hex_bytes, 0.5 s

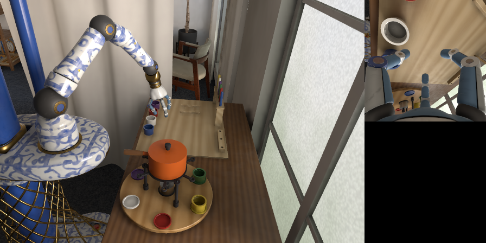R -66 733 1227, 25 97 -2, 96 -25 -13, 72, tips 0 -44 146, 38 22 146, -38 22 146. Base. Camera 840, 3 54 84, 100 -5 0

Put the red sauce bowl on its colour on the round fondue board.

C344D283B7CD7FB7467EB800800800800800800800800800800800800
